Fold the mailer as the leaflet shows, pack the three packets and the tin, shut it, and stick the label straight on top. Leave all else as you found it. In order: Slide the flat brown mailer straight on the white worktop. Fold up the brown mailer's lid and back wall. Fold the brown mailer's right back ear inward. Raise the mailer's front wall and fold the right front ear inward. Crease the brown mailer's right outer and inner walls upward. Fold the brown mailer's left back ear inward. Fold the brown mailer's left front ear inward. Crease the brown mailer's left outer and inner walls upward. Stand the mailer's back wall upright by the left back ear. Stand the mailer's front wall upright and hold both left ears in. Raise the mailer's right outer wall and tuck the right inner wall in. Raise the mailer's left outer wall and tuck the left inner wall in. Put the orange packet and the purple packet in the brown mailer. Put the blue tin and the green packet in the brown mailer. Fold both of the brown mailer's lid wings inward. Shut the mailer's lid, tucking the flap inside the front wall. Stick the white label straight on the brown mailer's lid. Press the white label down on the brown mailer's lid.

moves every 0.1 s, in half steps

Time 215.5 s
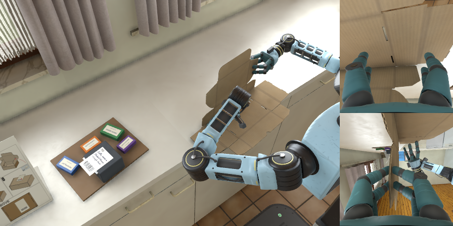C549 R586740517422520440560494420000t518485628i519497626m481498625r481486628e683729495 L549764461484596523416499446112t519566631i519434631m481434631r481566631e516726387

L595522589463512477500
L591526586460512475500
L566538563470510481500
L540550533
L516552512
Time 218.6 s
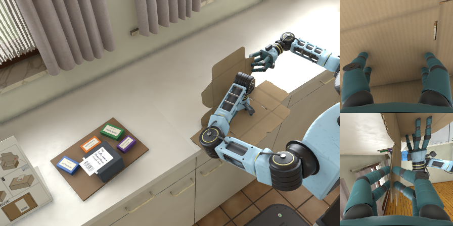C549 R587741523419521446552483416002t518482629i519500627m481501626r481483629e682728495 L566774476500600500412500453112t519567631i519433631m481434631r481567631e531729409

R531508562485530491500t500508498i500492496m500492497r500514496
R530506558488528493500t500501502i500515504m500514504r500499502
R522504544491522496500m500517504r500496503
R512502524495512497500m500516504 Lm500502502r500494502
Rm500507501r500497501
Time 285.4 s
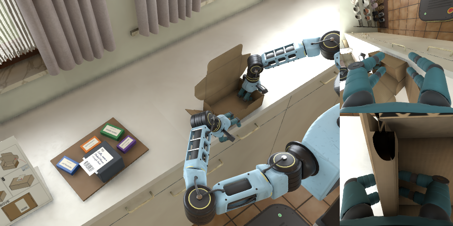C549 R585779508502600502420503441006t519488608i519510607m481510607r481489607e652692494 L550749438559569542444573460048t519532631i519468631m481468631r481532631e513710339

L479524485545498441500
L479524485545496441500
L482522486540496448500
L488514493528496466500
L493508498
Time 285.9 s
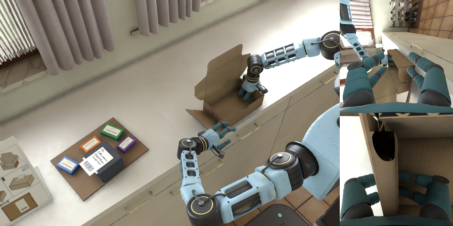C549 R585779508502600502420503441006t519488608i519510607m481510607r481488607e652692494 L547753436577528557477596483048t519532631i519468631m481468631r481532631e516711334

hold
L502500499501500498500
hold
hold
hold
Lt500503501i500497501m500496501r500503501
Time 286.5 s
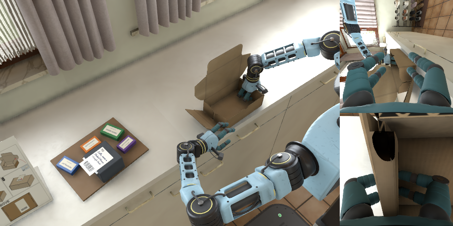C549 R585779508502600502420503441006t519488608i519510607m481510607r481489607e652692494 L547753436578524558480597486048t519532631i519468631m481468631r481532631e516712334

Lt500513503i500487503m500486503r500513503
Lt500524502i500475502m500475502r500525502
Lt500526500i500471500m500471499r500529500
Lt500522497i500477497m500477497r500523497
Li500486497r500514497
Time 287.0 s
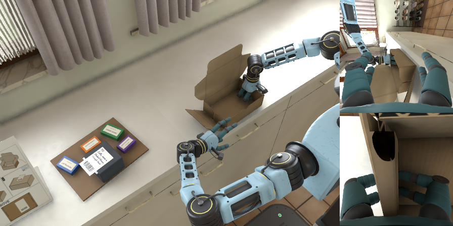C549 R585779508502600502420503441006t519488608i519510607m481510607r481489607e652692494 L547753436578525558480597486109t519563632i519438632m481438632r481562632e516712334

hold
hold
L484500525501500498500i500499500r500501500
L467500548
L453502566503500495500
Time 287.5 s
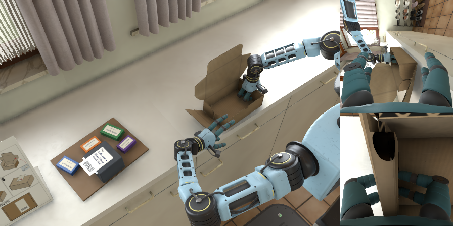C549 R585779508502600502420503441006t519488608i519510607m481510607r481488607e652692494 L543753440578523558481597486112t519566631i519434631m481434631r481566631e514713337

L449500573
L449500573503498495500
L449500575505498495500e484528574
L458500575507498494500
L466500577508498492500
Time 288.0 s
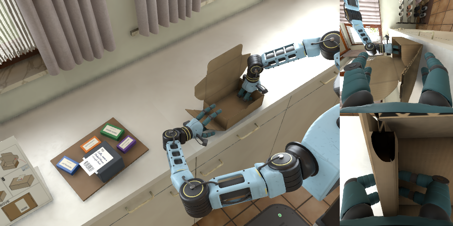C549 R585779508502600502420503441006t519488608i519510607m481510607r481488607e653692494 L533753455579518558486598489112t519566631i519434631m481434631r481566631e511720351

L478500574510498489500
L489500569512498484500
L503502559514498482500
L514502552517498479500
L521504540517498477500
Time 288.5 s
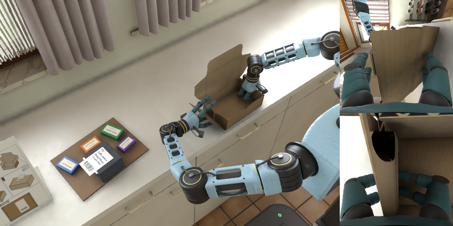C549 R585779508502600502420503441006t519488608i519510607m481510607r481489607e653693494 L532753468581503559497600498112t519566631i519434631m481434631r481567631e511727365

L522502529515498479500
L519502516
hold
Lr500499500
L504500501501500498500
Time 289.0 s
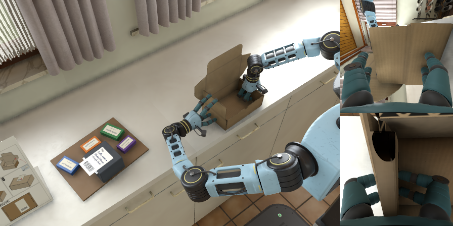C549 R585779508502600502420503441006t519488608i519510607m481510607r481488607e653693494 L534753470580494560505600504112t519566631i519434631m481434631r481566631e513731369

L502500501
hold
hold
Lt499499501r500499501
L502504501t500487500i500512500m500512500r500487500
L502510501501500498500t500488500
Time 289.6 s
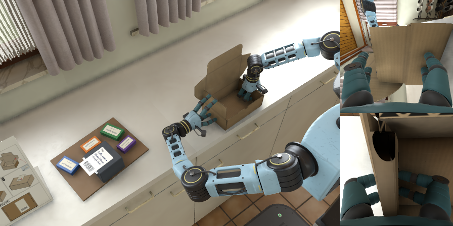C549 R585779508502600502420503441006t519488608i519510607m481510607r481489607e653693494 L534753470580493560505600504112t519564632i519436631m481436631r481564631e513731369

L502514499503500497500t500489500i500511500m500512500
L502512499t500489500i500511500m500511500r500489500
Rm500498499r500503498 L502510501t500489498i500511500m500511498r500487498
L502508501500500500500t500489495i500511496m500511494r500487494
L505506503499500502500t500487487i500511490m500512488r500487488
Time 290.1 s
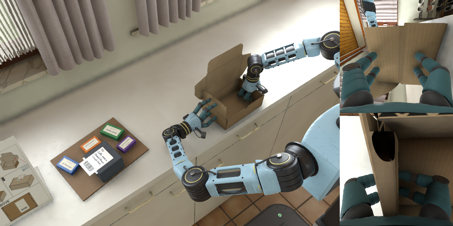C549 R585779508502600502420503441006t519488608i519510607m481510607r481489607e653693494 L534755470580492560507600505074t519544629i519454631m481455630r481546629e514733370

L505506503497500505500t500484483i500515484m500517483r500483483
L507504502494500508500t500487485i500515484m500514485r500485485
L507504504492500508500t500491490i500512487m500511489r500489489
L507504504492500510500t500497496i500508491m500504495r500496495
L507504504492500510500t500498498i500503496m500502497r500498497
